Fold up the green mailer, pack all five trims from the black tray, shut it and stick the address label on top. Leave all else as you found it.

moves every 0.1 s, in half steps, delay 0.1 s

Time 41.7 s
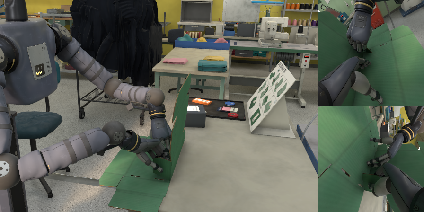C519 R500638484560577479534499594000t512544622i516556626m504554624r488552620l473552609e399611431 L498643517501600499476502597096t515512623i521395624m503392626r487393622l472396602e446605603

R509530489 Lm498505501
hold
Lm499505501
hold
Lm499506501
hold
Lm500506501
Lm500507502
hold
R502528490
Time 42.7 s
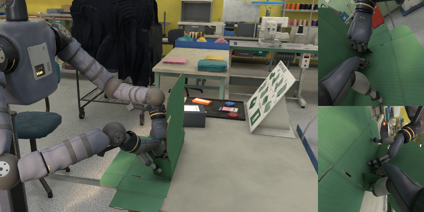C519 R500639484560577479534499594000t513544622i516556626m504554624r488552620l473552609e399611431 L498643517501600499476501597096t515513623i521395624m503392625r487393622l472396602e446605603

R492528491 Lm500508502
R489528491 Lt500499500
hold
hold
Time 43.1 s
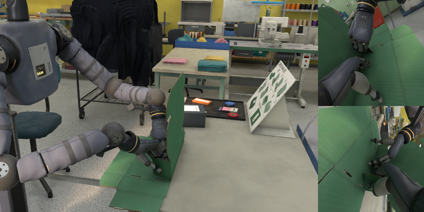C519 R500639484560577479534499594000t512545621i516557626m504555625r488553621l473552609e398611431 L498643517501600498476502597096t516513623i521395624m505393625r487393622l472396602e446605603

Lt499499500m498508503
R492530494
R492534494 Lt499501499
R492536494 Lt500501500m497508502
Lt500500501
hold
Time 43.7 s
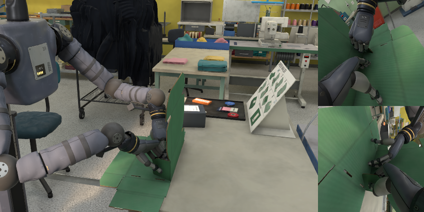C519 R500639484561577479535498594000t512545621i516557626m504555625r488553621l473552609e397611431 L498643517501600498476502597096t515513622i521395624m504393626r487393622l472396602e446605603

hold
hold
R493536493 L499494507t500495501i500510501m499509500r500506500l500504502
R493538493 L494470511507496504500t500486502i500517502m500513500r500512500l500509505
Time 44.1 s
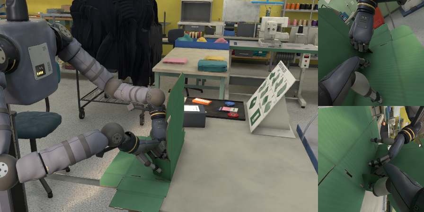C519 R500639484561577479535498594000t511545621i516557626m504555625r488553621l473552609e397611431 L498643517501600498476502597096t515512623i521395624m504393626r487393622l472396602e446605603

R492540491 L498456521497488508500t500484501i500515501m501510499r500512500
L502462537489480514500t500487500i500512500m501511499r500512500l500506503
L505476548484476515500t500490500i500511500m500512500r500512500l501508503
R493540493 L509486552481474515500t500488500i500511500m500512500r500512500l501510502
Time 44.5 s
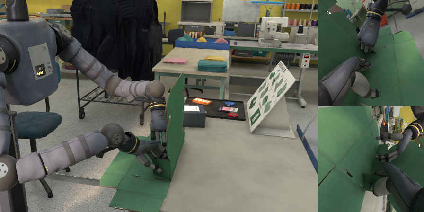C519 R500639484561577479535498594000t511545621i516557626m504555625r488553621l472552609e397611431 L497635524494600494465504594068t515495624i521414625m504410625r488408622l472405607e444604611

L511488554480474517500t500487500i500512500m500512500r500512500l500510502
L509490552479474518500t500489500i500505500m500512500r500512500l500513500
R493540493 L509492552479474518500t500492500i500505500m500505500r500506500l500512500
L509492552480474517500t500498500i500503500m500505500r500505500l500504500
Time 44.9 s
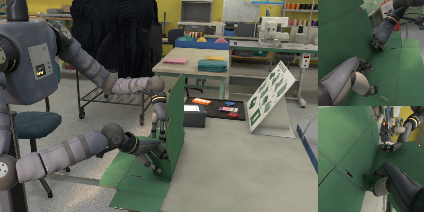C519 R500639484561577479535498594000t511545621i516557626m504555625r488553621l472552609e397611431 L498632534486597478449512585043t515483625i521425626m504423625r488422622l472417609e438605619

R493540493 L509492552480474517500t500497500r500503500l500503500
L509492552480474517500t501496499i500503499
R493540493 L511492551480472517500t500498500i500501500
L511494548480472517500
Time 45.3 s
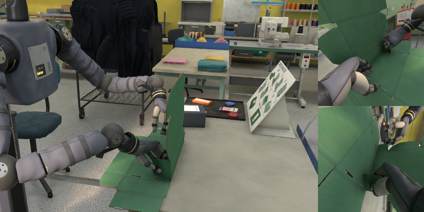C519 R500640484561577479535498594000t511545621i516557626m504555625r488553621l472552609e397612431 L499629545480589460431516571035t515478624i521428625m504428625r488427622l472424609e430606627

R493540493 L511498545480474517500t500501500i500499500
L514500540480474517500
L518504536480474517500
R493540493 L521508530480474517500
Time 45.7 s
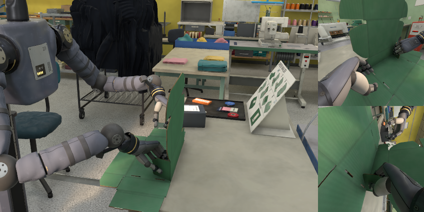C519 R500640484561577479535498594000t511545621i516557626m504555625r488553621l472552609e397612431 L501627555480579442416516552034t515478624i521429625m504428625r488427622l473425609e422607633

L522510526480474517500
L522512523480474517500
R493540493 L522514523480474517500
L525514520480474517500
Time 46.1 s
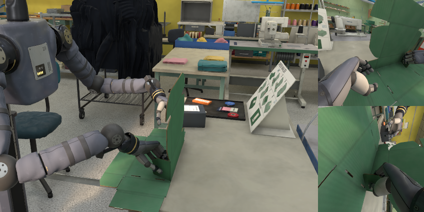C519 R500640484561577479535498594000t511545621i516557626m504555625r488553621l472552609e397612431 L505628561484566427406511531035t515478624i521428625m504428625r488427622l473425609e418609633

L532514519480474517500
R493540493 L542512515481474515500
L565514498489482511500
L584512477494492506500
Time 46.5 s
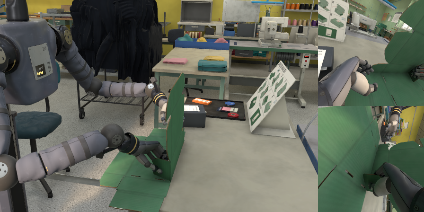C519 R500640484561577479535498594000t511545621i516557626m504555625r488553621l472552609e397612431 L512630565492552415401502511035t515478624i521428625m504428625r488427622l473425609e416612630

R493540493 L560508447
R493542493 L519508431
L474506456
L445504490e452508531
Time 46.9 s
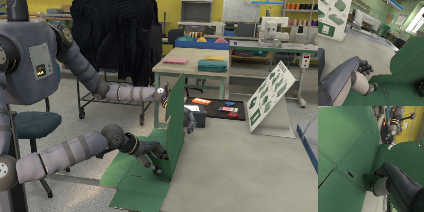C519 R500640484561577479535498594000t511545621i516557626m504555625r488553621l472552609e397612431 L523632554493550414400500508035t515478624i521428625m504428625r488427622l473425609e424613621

L434506498
L434506487
L441504468504496501500i500501500
L450504451507492501500
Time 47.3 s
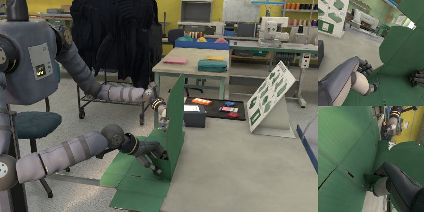C519 R499640484561577479535498594000t511545621i516557626m504555625r488553621l472552609e397612431 L510632553494550414400501507036t515478624i521427625m504428625r488427622l473425609e415614627

R493540493 L464502437507490501500i500502500
L479502428507486501500i500503500
L497502422510484502500i501503500
L509502421510482502500i502503500
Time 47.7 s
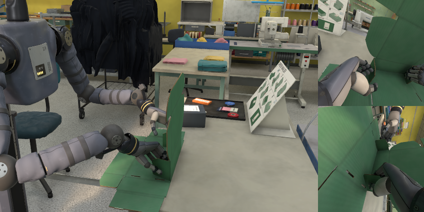C519 R499640484561577479535498594000t510545621i516557626m504555625r488553621l472552609e397612431 L502632543502555416400500497035t515478624i520427625m504428625r488427622l473425609e408619622

R494540494 L519500434507482501500
L526498455506484500500
R494540494 L519500476504490501500
L509502494501498501500i500499501
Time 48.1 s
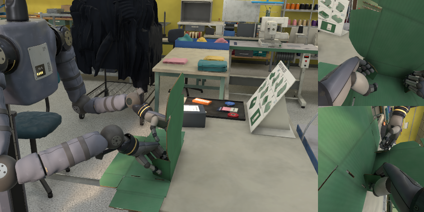C519 R499641484561577479535498594000t511545621i516557626m504555625r488553621l472552609e397612431 L505632529514560421401500483034t515478624i522430625m504428625r488427622l473425609e407626601

L493506521497506500500
L483506545496512499500t500504500i500494501m500496500r500496500l500496500
R494540494 L481502569494514500500t500510500i500486500m500490500r500490500l500491500
L488498582494514500500i499485499
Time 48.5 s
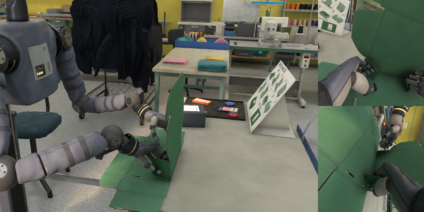C519 R499641484561577479535498594000t511545621i516557626m504555625r488553621l472552609e397612431 L503632533511559420401501487035t515479624i522429626m504428625r488427622l472425609e406625609

L495496575496512501500i499492499
L502496559497510500500i500499500l500498500
L504500533i500502500
L504502510
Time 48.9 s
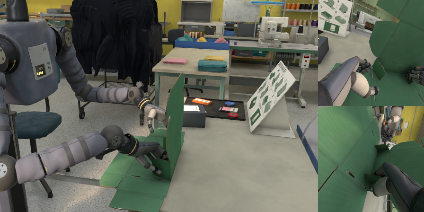C519 R499641484561577479535498594000t511545621i516557626m504555625r488553621l472552609e397612431 L500631549504556417400501496055t515488624i521416625m504418625r488418622l472416609e405617628

Li500501500
R496540493
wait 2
L506504497
L507506496
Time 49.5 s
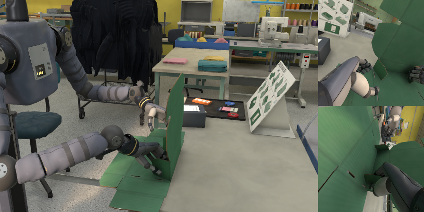C519 R499641484561577479535498594000t511545621i516557626m504555625r488553621l472552609e397612431 L500631551503556417400501497055t515488624i521418626m504418625r488418622l472416609e405616629

L507506496
hold
hold
L500502497503500500500
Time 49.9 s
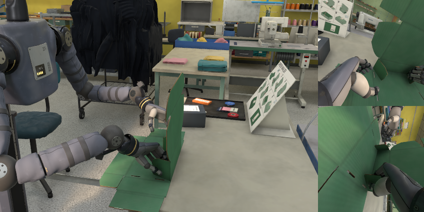C519 R499641484561577479535498594000t511545621i516557626m504555625r488553621l472552609e397612431 L501631551503556417400501497055t515488624i521418626m504418625r488418622l472416609e406616629

R494540494 L486502489513506496500
L473504479523514489500
L468504476528518486500
L468504476530518485500
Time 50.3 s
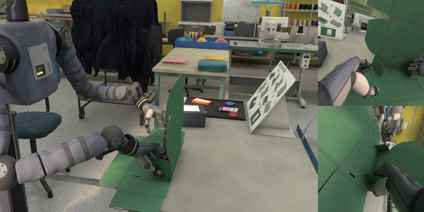C519 R499641484561577479535498594000t511545621i516557626m504555625r488553621l472552609e396612431 L496632548501565424400507504055t515488624i521418626m504418625r488418622l472416609e405616629

L466502474530516485500
L466504474528516486500
R496540493 L466504474528518486500
L466504474528518486500
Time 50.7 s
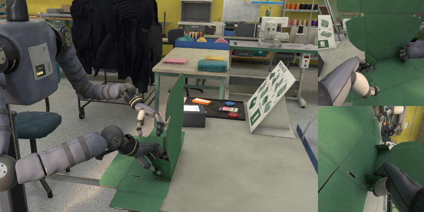C519 R499641484561577479535498594000t511545621i516557626m504555625r488553621l472552609e396612431 L488633544501580440403516519055t515488624i521418626m504418625r488418622l472416609e405615630

L465506473528516483500
L464506471528516483500
L458508468528516483500
L455510466526516480500
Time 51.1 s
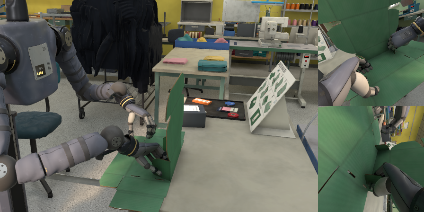C519 R499641484561577479535498594000t511545621i516557626m504555625r488553621l472552609e396612431 L479633539507591459409523535055t515488624i521418626m504418625r488418622l472416609e405616628

L449514460524516479500
R496540493 L444518457521514476500
L442522456520514475500
L448526456516512473500
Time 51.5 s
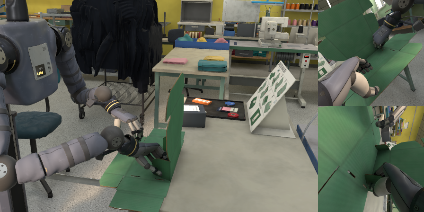C519 R499642484561577479535498594000t511545621i516557626m504555625r488553621l472552609e396612431 L465637530522594475420532551055t515488624i521418626m504418625r488418622l472416609e398621622

L475540457503508475500
L503552463495504480500
R496540493 L533532473494502489500
L550498482499500499500
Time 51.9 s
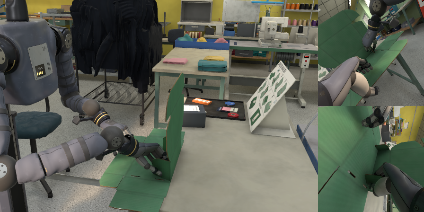C519 R499642484561577479535498594000t511545621i516557626m504555625r488553621l472552609e396612431 L463645522534590474428543554055t515488624i521418626m504418625r488418622l472416609e390623618

L544464491503500506500
L531444492507500510500
L533440490508500511500t499493501
R493540493 L544444488508500511500t499491501
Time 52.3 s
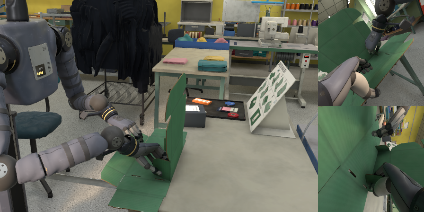C519 R499642484561577479535498594000t511545621i516557626m504555625r488553621l472552609e396612431 L471635520530593478425537555061t515495624i521418626m504418625r488418622l472416609e404624612

L555456485510500513500t499490501
R494542494 L565470484510500513500t499489500
L569486482508500511500t500489500
L571500484508500511500
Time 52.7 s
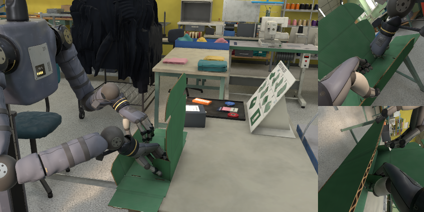C519 R499642484561577479535498594000t511545621i516557626m504555625r488553621l472552609e396612431 L481629518523596484423528557060t515493625i521418626m504418625r488418622l472416609e416622606

L562512486507500510500t500488499
L548516489503500506500t500488499
R494542491 L530512493500500503500
L510504499
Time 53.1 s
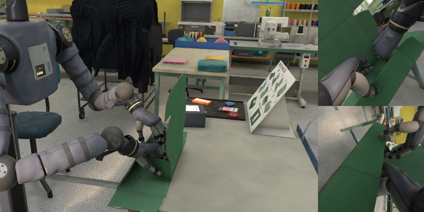C519 R499642484561577479535498594000t511545621i516557626m504555625r488553621l472552609e396612431 L492631516517598487422521559055t515488624i521418626m504418625r488418622l472416609e427619600

L482486507
L459472518t499496500i500497500m500496500r500497500l500497500
L449466542499500501500t499500500
L451468562494498506500t499502500i500497500m500497500r500497500
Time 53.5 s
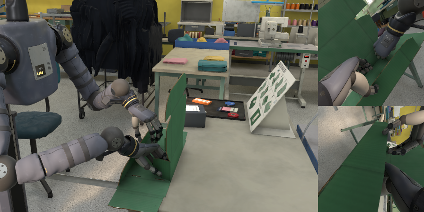C519 R499642484561577479535498594000t511545621i516557626m504555625r488553621l472552609e396612431 L486626518517598487422522558052t516483624i521417626m504416625r488416622l472414609e425620602

L468476570484496513500t499504500
L488484571477494517500t499505500
L498488566473494518500t500506500e464482575
L501490564472494520500t500505500
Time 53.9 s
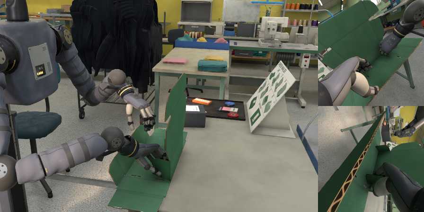C519 R499642484561577479535498594000t511545621i516557626m504555625r488553621l472552609e396612431 L479621533509596474418522553058t515488624i521415626m504415625r488414622l472413609e417619615

L502490562472494520500
L499492559472494520500
L497496554472494520500
L494500548472494520500
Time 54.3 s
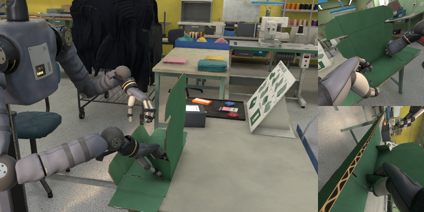C519 R499642484561577479535498594000t511545621i516557626m504555625r488553621l472552609e396612431 L478618546498589454413521544062t515491624i521415626m504415625r488414622l472413609e408614630

L491506542472492520500
L487510538472492520500
L484512532474494520500
L484514530474492520500
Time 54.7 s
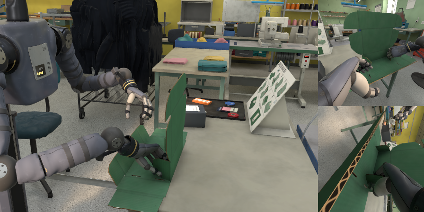C519 R499642484561577479535498594000t511545621i516557626m504555625r488553621l472552609e396612431 L474618555489575435408516535062t515491624i521415626m504415625r488414622l472413609e397610639

L484514530472492520500
L481516530472492520500
L481516530472494520500
L481516530472494520500
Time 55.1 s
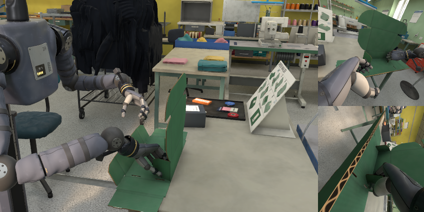C519 R499642484561577479535498594000t511545621i516557626m504555625r488553621l472552609e396612431 L469621562483558420404509527062t515491624i521415626m504415625r488414622l472413609e385609641

L483516528473492518500
L483514525476492518500
L491510514484496513500
L500504503
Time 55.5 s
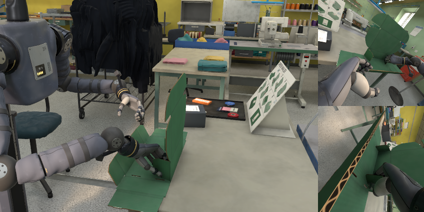C519 R499642484561577479535498594000t511545621i516557626m504555625r488553621l472552609e396612431 L465622568482538409402501520062t515491624i521415626m504415625r488414622l472413609e375609639

hold
hold
hold
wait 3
L507530496497502500500
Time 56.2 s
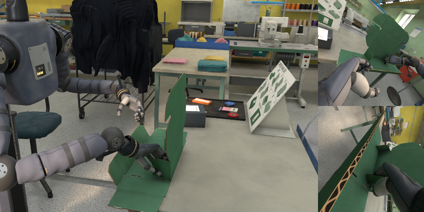C519 R499642484561577479535498594000t511545621i516557626m504555625r488553621l472552609e396612431 L465623568481537409402500520062t515491624i521415626m504415625r488414622l472413609e374609638

L511558492493502501500
L520568489491502503500
L528562489491502503500
L544528488
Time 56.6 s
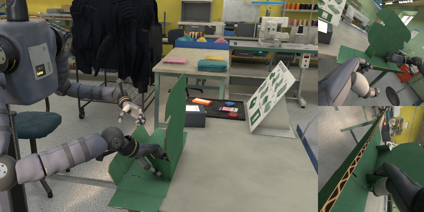C519 R499642484561577479535498594000t511545621i516557626m504555625r488553621l472552609e396612431 L467632567480533408402500522062t515491624i521415626m504415625r488414622l472413609e376614633

L557492484
L561476477
L555476465
L539478454500500500500
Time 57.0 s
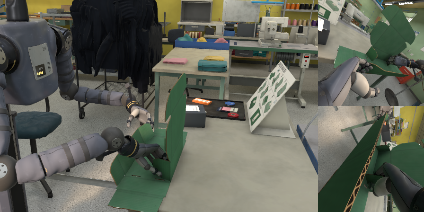C519 R499642484561577479535498594000t511545621i516557626m504555625r488553621l472552609e396612431 L477633563479531407403500522061t515491624i521416626m504415625r488414622l472413609e387617629

L522480442t500495500i500503500m500504500r500504500l500504500
L502486434t500488500i500511500m500512500r500512500l500512500
L489492435t500488500i500512500m500512500r500512500
L484500443t500489500i500512500m500512500r500512500l500511500
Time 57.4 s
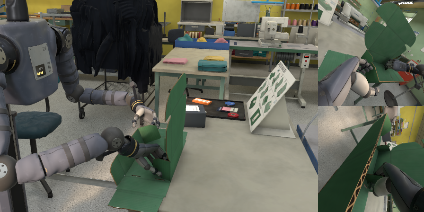C519 R499642484561577479535498594000t511545621i516557626m504555625r488553621l472552609e396612431 L482629551479531407403500523053t515487624i521419626m504419625r488418622l472418610e393619626

L485506453t500499500i500501500m500501500r500506500l500505500
L488510465t501493499i500504499m500502499r500504500l500504500
L489512472t501489498i500506499m500503499r500505500l500505500
L492514477t501493499i500505499m500503500r500501500l500501500
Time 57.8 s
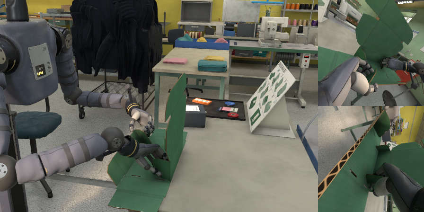C519 R499642484561577479535498594000t511545621i516557626m504555625r488553621l472552609e396612431 L478629541479531407403501522036t515479624i521428625m504427625r488430622l472428609e392621623

L495514480m500502500r500501500l500504500
L500512486t498497500i500501500m500502500r500502500l500501500
L506508494t498497500r500500499l500498500
L517502503t498508502i500492503m500493502r500492501l500490500
